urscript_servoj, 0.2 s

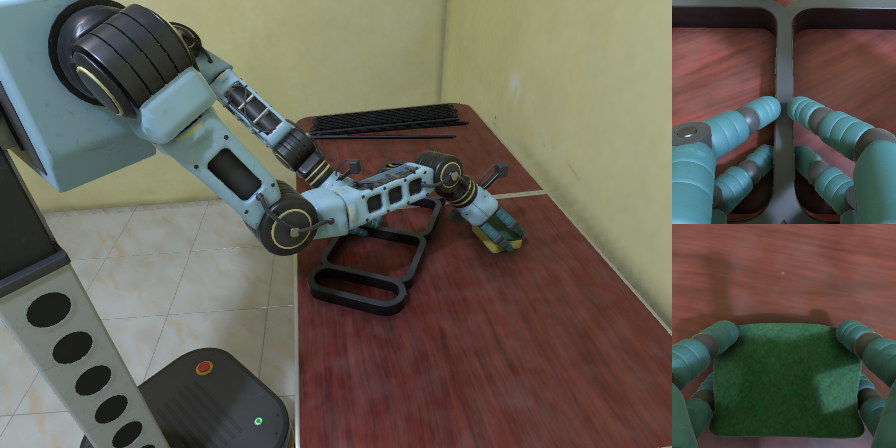R joints 19 10 14 69 -9 -49 109, 609 -453 727, 59 -35 -73, -50 -86 1, 59, tips 19 -36 131, 19 40 131, -19 48 131, -19 -45 131. L joints 72 -15 -127 57 57 -10 129, 449 -239 729, 25 -68 -69, -94 -35 0, 4, tips 19 10 131, 19 -10 131, -19 -11 132, -19 11 132. Torso joints 671. Camera -135 -743 1288, 56 58 -58, 68 -73 -7
servoj([0.3400, 0.1682, 0.2400, 1.2080, -0.1547, -0.8533, 1.8995]) # right
rq_move(120) # right
set_thumb([0.019, -0.036, 0.131]) # right
set_index([0.019, 0.040, 0.131]) # right
set_middle([-0.019, 0.048, 0.131]) # right
set_ring([-0.019, -0.045, 0.131]) # right
servoj([1.2491, -0.2609, -2.2160, 0.9905, 1.0007, -0.1668, 2.2518]) # left
rq_move(247) # left
set_thumb([0.019, 0.010, 0.131]) # left
set_index([0.019, -0.010, 0.131]) # left
set_middle([-0.019, -0.011, 0.132]) # left
set_ring([-0.019, 0.011, 0.132]) # left
set_torso([0.671])

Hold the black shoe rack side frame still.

servoj([0.2172, 0.1391, 0.2338, 1.3930, -0.1584, -0.9195, 1.9179]) # right
rq_move(122) # right
set_thumb([0.019, -0.035, 0.130]) # right
set_index([0.019, 0.039, 0.131]) # right
set_middle([-0.019, 0.041, 0.131]) # right
set_ring([-0.019, -0.039, 0.131]) # right
servoj([1.2489, -0.2632, -2.2189, 0.9876, 1.0041, -0.1647, 2.2506]) # left
rq_move(246) # left
set_thumb([0.019, 0.009, 0.131]) # left
set_middle([-0.019, 0.019, 0.114]) # left
set_ring([-0.019, -0.019, 0.114]) # left
